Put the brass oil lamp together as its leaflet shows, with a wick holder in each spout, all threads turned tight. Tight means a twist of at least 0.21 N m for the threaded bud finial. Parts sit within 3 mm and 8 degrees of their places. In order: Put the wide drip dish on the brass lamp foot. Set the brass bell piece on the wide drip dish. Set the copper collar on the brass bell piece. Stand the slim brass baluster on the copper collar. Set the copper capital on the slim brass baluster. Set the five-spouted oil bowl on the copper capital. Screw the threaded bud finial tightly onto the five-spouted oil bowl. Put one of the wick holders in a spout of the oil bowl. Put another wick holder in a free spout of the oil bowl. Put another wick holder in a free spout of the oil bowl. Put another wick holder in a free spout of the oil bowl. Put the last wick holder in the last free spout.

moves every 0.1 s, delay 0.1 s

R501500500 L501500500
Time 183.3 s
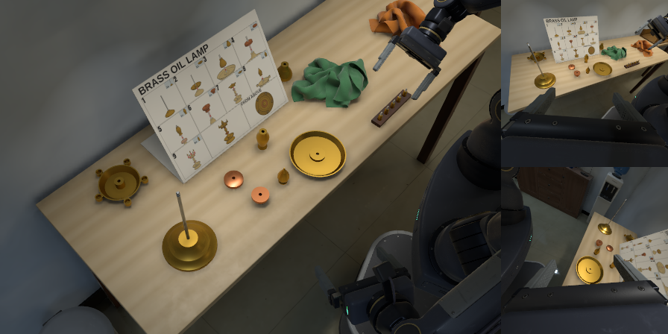C555 R582733471443551436418458540110e667652479 L538716349475554580595500530110e611650341

B501503499
B503509496
B506518491
B509527486
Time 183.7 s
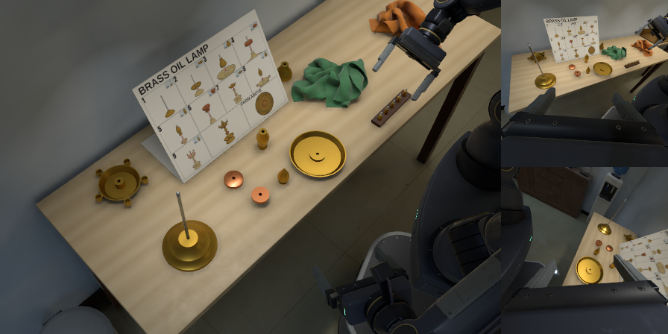C555 R581733470442551437419458541110e667652478 L536716348475554580596500529110e610650340

B512536482
B515543479
R499499499 B518550476
B520555473
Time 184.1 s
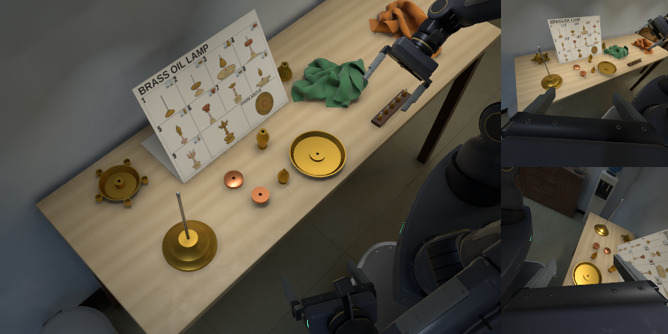C555 R573733461438551440421458545110e659652466 L521716342480554582597500524110e596650331

B522561470
L499500499 B523564469
B523566468
B523564468
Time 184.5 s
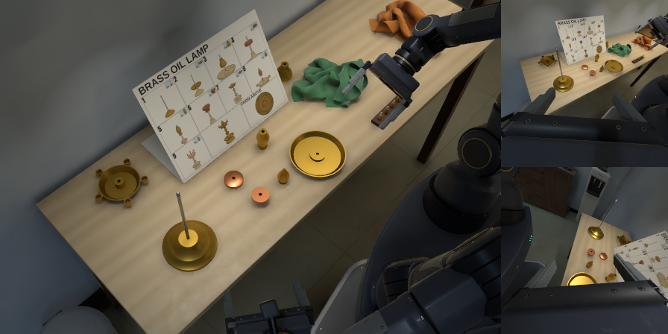C555 R557733448433552446425459552110e645652446 L495716334487554583599500515110e570650317

B523565468
B522562470
B521559471
B520555472
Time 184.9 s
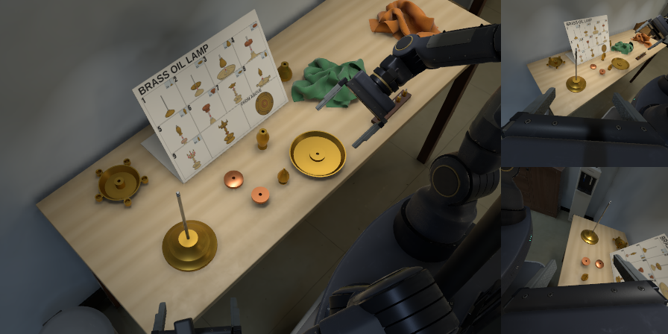C555 R543733437429552452430459558110e628652425 L472716329494554584600500507110e541650304

B517549476
B514541480
B512534483
B509526487
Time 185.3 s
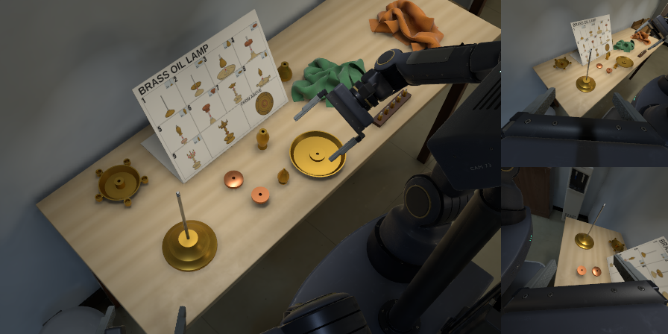C555 R528733428426552458435459564110e613652411 L448716326501554584600500499110e517650296

B506517492
B502508496
hold
hold
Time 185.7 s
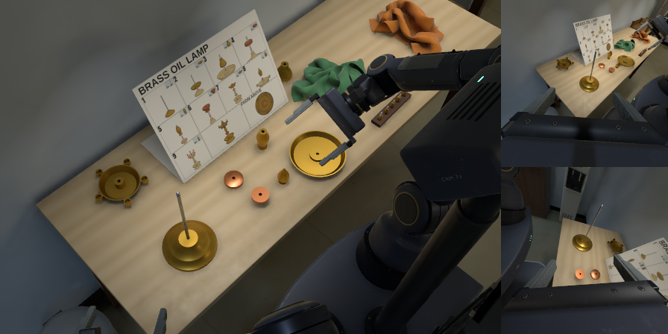C555 R524733426425552459436459565110e607652406 L442716326503554584600500496110e509650294

hold
hold
R497504499498505499497
R496509499496510497488
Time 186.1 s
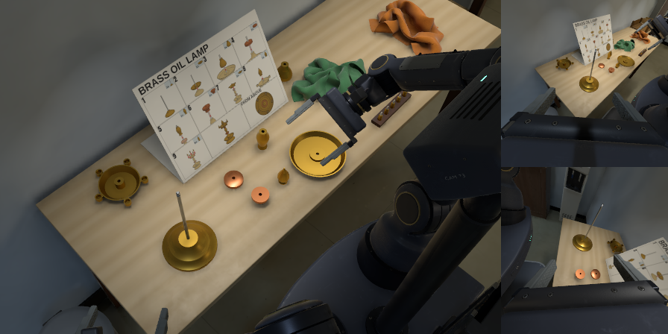C555 R524733426424551460437459566110e608652405 L442716326503554584600500496110e509650294

R498516504495513496500
R502523511494515496479
R508529517493517496500
R513531522492517496490
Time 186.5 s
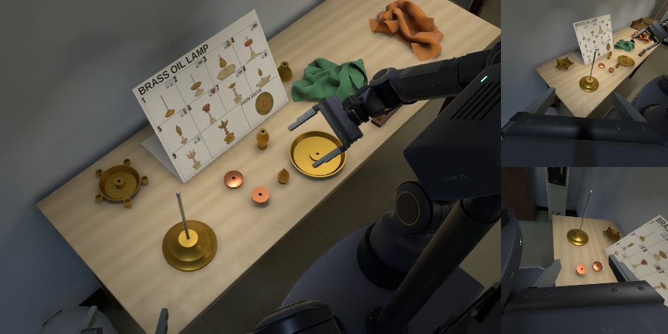C555 R524741429420553471450468581089e607652407 L442716326503554584600500497110e509650294

R517532525493517497500
R520533527493517497494
R524535529493517497500
R525536531493517497497
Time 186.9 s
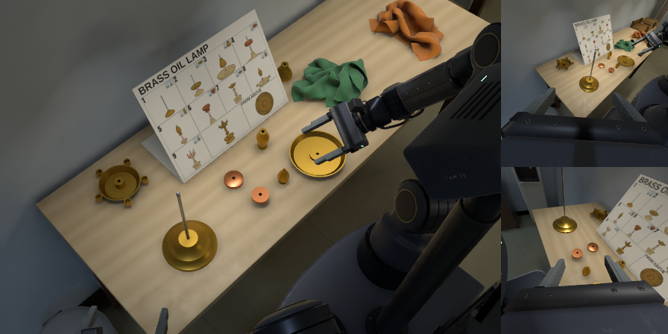C555 R530753439417554484468479592076e604654417 L442716326503554584600500496110e509650294

R525535530493517497500
R526536530493517497500
R524536529494517497500
R521537528494517498500
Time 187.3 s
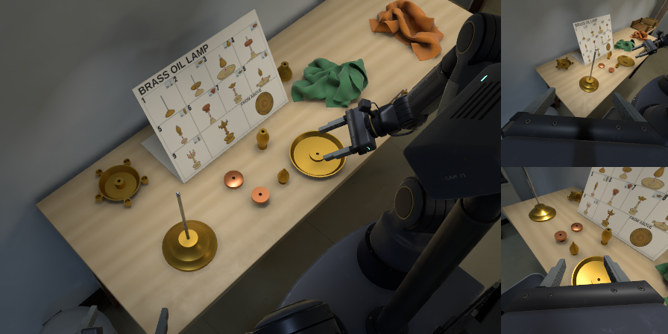C555 R542771454418557501495492600073e602662432 L442716326503554584600500496110e509650294

R514532521495515498500
R507525514496512499497
R501516508497508499500
R499509503
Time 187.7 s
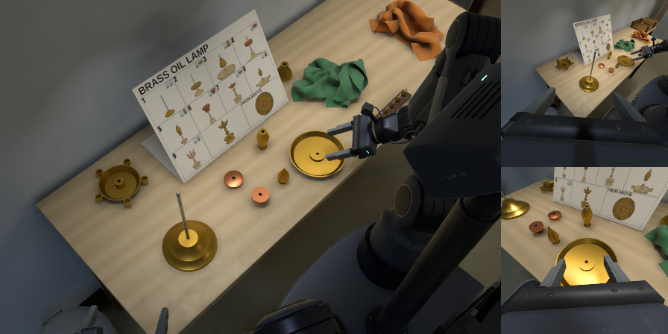C555 R547784462420559513515499599073e603672444 L442716326503554584600500496110e509650294

R499503500499502500500
R500500500500501500500
R500499499
hold
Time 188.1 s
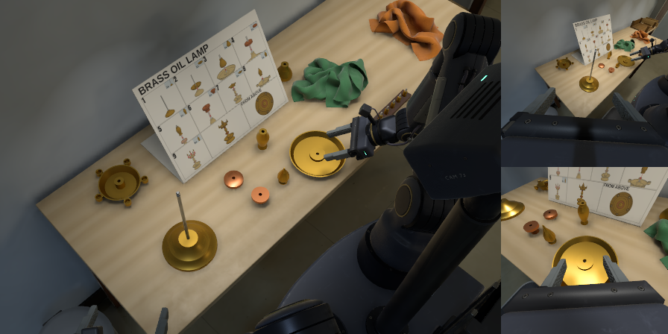C555 R547786463421559514518500598070e602674446 L442716326503554584600500496110e509650294

hold
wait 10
R495507500
R490515501
R487518501
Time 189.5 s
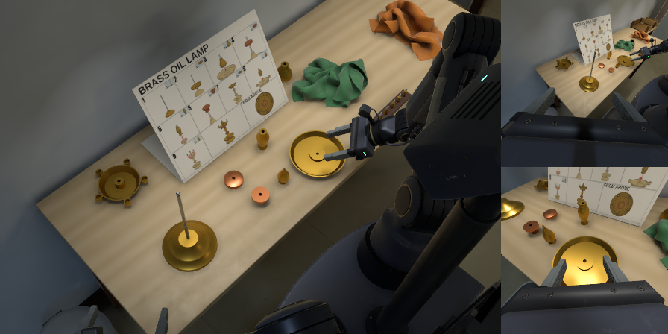C555 R546787463421559515518500598070e602675447 L442716326503554584600500496110e509650294

R487517501
R491513501
R495508500
R498503500
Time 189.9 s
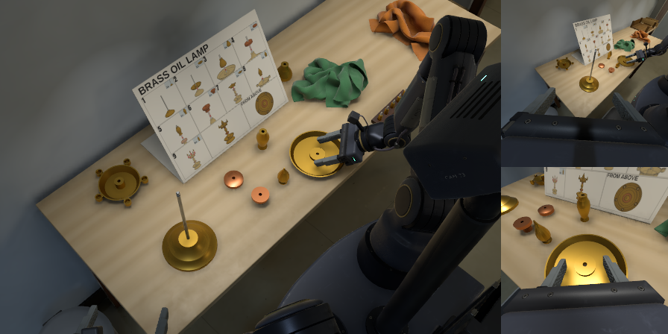C555 R541794463421559514518500598070e599682454 L442716326503554584600500496110e509650294

R499501500
hold
R500499499500500500460
R501499499500500500460
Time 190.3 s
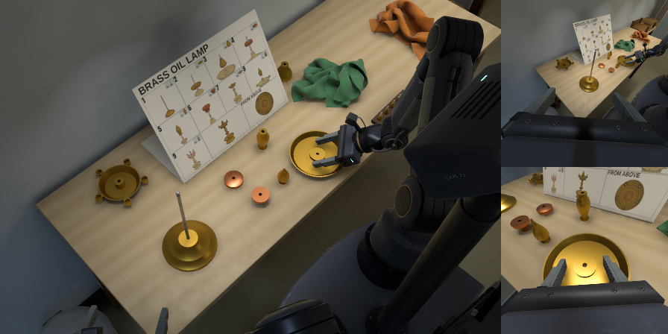C555 R540795463421559514518500598070e599683455 L442716326503554584600500496110e509650294

R501499499500500501460
hold
R500500500500500500500
R500500500500500500460
R500500499500500500460
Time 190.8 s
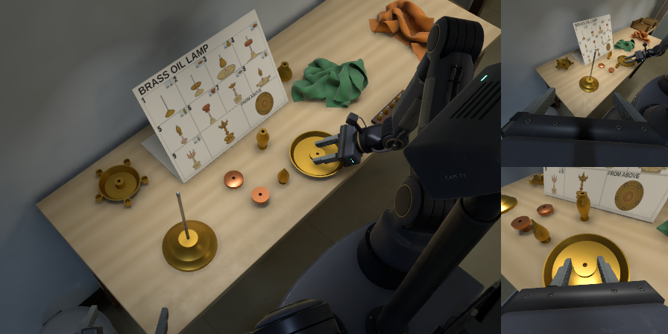C555 R540795463420559514518500598048e599683455 L442716326503554584600500496110e509650294

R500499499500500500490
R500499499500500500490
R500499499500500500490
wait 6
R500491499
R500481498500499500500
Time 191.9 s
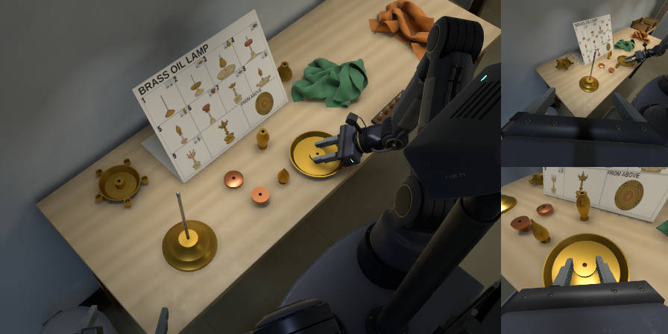C555 R540795463421559514518500598043e599683455 L442716326503554584600500496110e509650294

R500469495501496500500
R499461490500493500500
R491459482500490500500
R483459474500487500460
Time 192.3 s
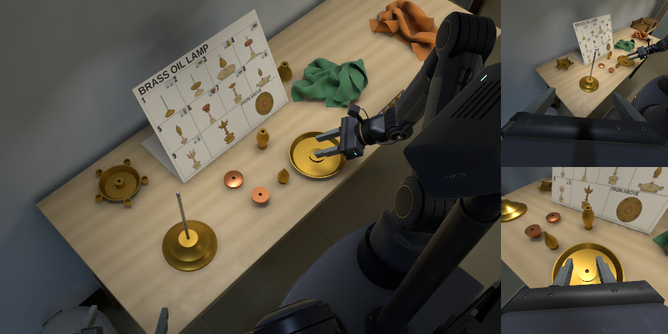C555 R539783461420559510513500599040e600672445 L442716326503554584600500497110e509650294

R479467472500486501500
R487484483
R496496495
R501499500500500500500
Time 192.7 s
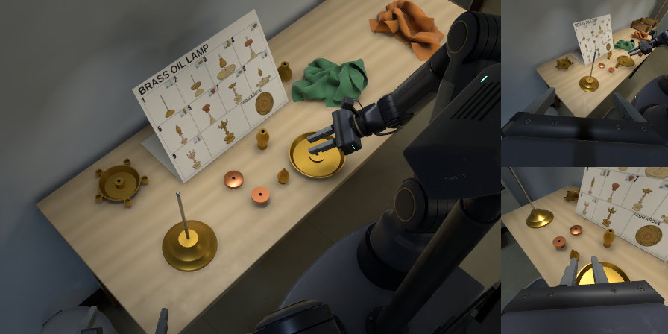C555 R532771452419559497496500600019e599663434 L442716326503554584600500497110e509650294

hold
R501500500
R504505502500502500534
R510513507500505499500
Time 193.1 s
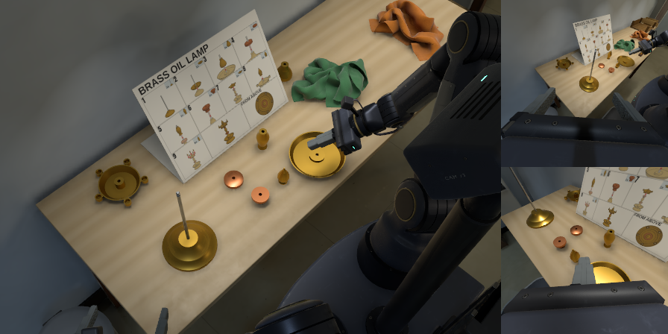C555 R532770452419559497496500600000e599663434 L442716326503554584600500496110e509650294

R519519513500508498540
R528519520500511499540
R526518521500511501540
R516519516500509501537
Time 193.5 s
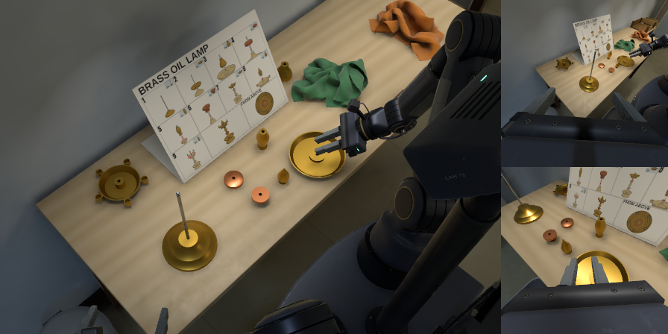C555 R540777457420560506507500600033e601667439 L442716326503554584600500496110e509650294

R505516509500505501500
R500510504
R499506501501501500500
R499504500
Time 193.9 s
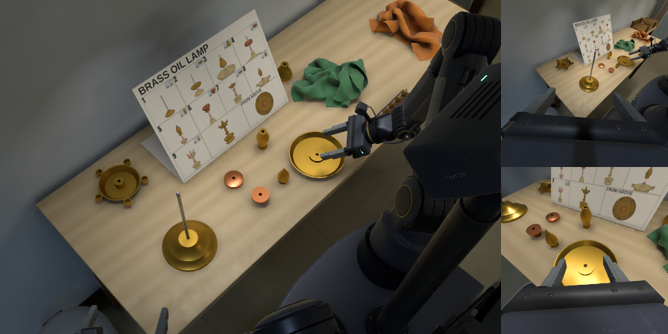C555 R544784462420559513516500599070e601673446 L442716326503554584600500496110e509650294

hold
hold
R500500499
hold
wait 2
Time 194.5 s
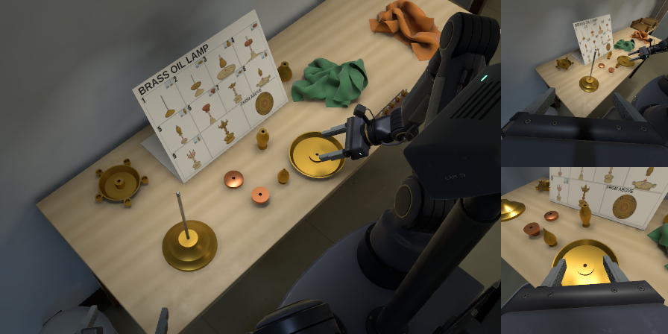C555 R543786462420559513516500599070e601674447 L442716326503554584600500496110e509650294

R497507500
R494515500
R493519500
R493518500
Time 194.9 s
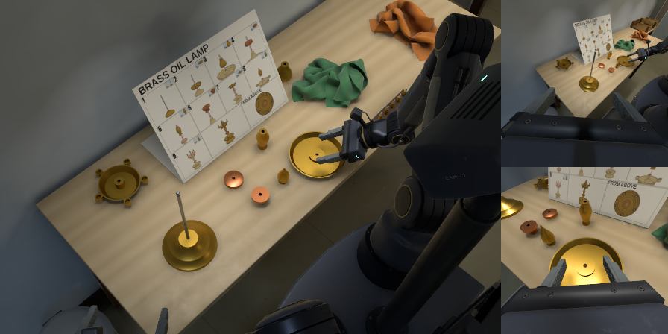C555 R541790462420559513516500599070e600677450 L442716326503554584600500496110e509650294

R495513500500501500500
R497508500
hold
R500500499
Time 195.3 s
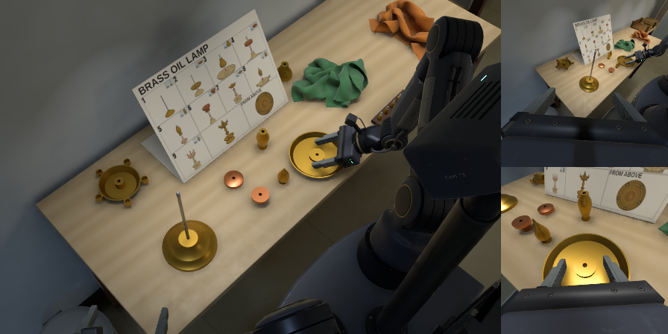C555 R539795463421559514517500599070e599683455 L442716326503554584600500496110e509650294

R500499499500500500460
R500500499500500500460
R501500500500500500460
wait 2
R500499499500500500460
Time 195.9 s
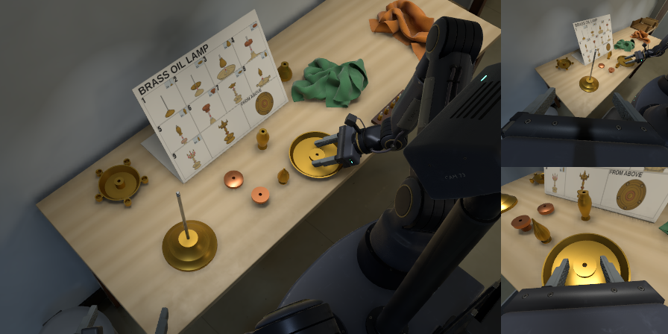C555 R539795463421559514517500598052e599684455 L442716326503554584600500496110e509650294

R500499499500500500460
R500499499500500500490
R500499499500500500490
R500499499500500500490
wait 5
R500491499500499501500
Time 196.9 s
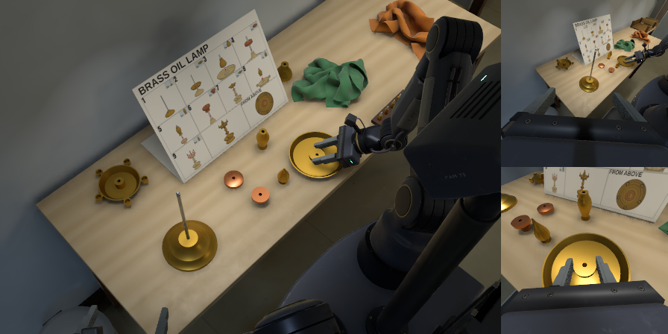C555 R539795463421559514517500598043e599684455 L442716326503554584600500496110e509650294

R501481499
R501468496500497500500
R499459492500493500500
R491456484500490501500
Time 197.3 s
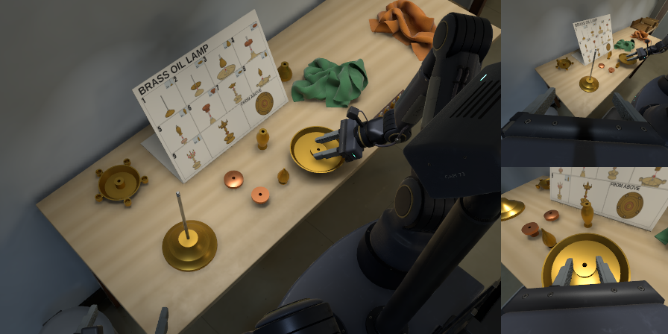C555 R539786462420560511514500599043e599677449 L442716326503554584600500496110e509650294

R483458475500489501500
R476462467501488500500
R472468464501487500500
R470472462500487501500
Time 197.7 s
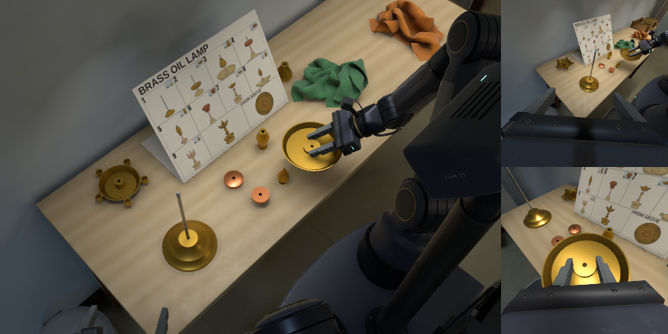C555 R531770450420560497496500600043e599663434 L442716326503554584600500497110e509650294

R470475461500488501500
R470476459500488501500
R470477459500489501500
R471477459500489501500
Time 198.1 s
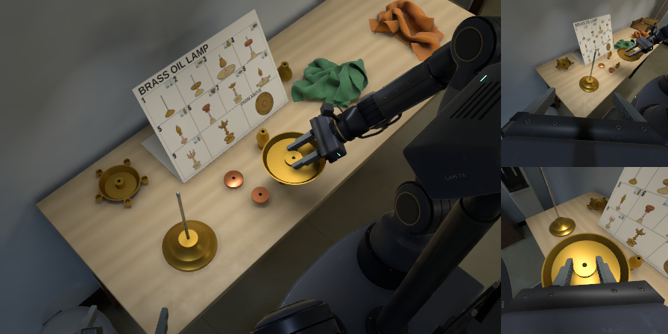C555 R517760433422560483478500598043e598657426 L442716326503554584600500497110e509650294

R471477459500489501500
R472477460500489501500
R472476460500488501500
R474475460500488500500
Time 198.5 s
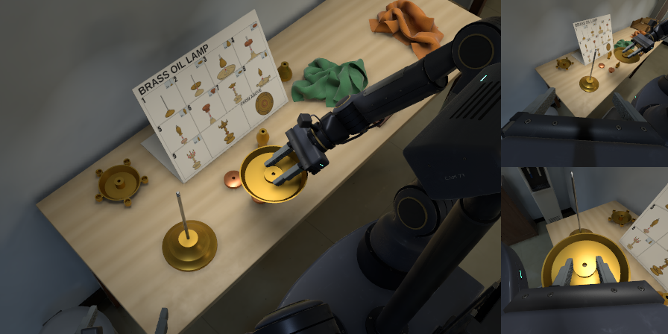C555 R504750415426560470462500593043e596655421 L442716326503554584600500497110e509650294

R474475460500489500500
R475473460499489501500
R475471459499488501500
R477470461500488501500
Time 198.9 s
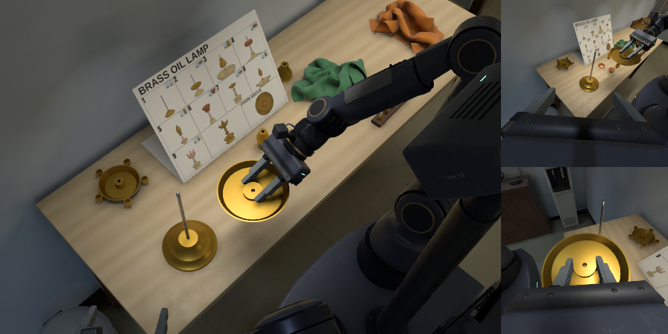C555 R492740398432560457446500584043e592653419 L442716326503554584600500497110e509650294

R478469464500488501500
R482473473500489501500
R486479482499490500500
R492486491499493500500
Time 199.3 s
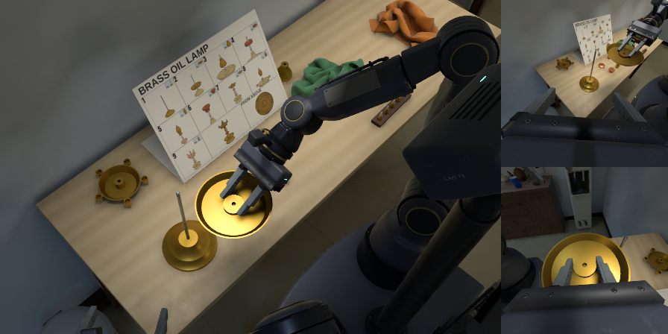C555 R483729384441560446432500574043e586653418 L442716326503554584600500497110e509650294

R496492497500496501500
hold
hold
hold
hold
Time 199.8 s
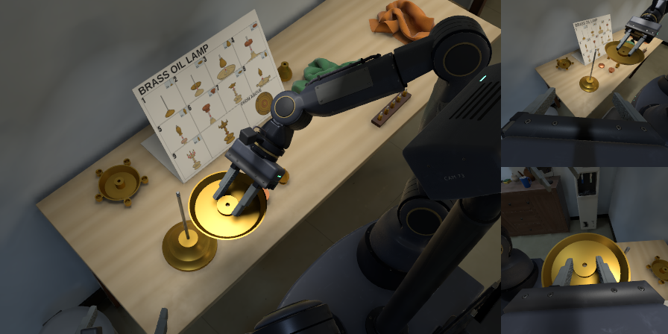C555 R481726382444560443428500570043e582653418 L442716326503554584600500496110e509650294

hold
R502498501
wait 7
R502498500
R497498502
R487498505
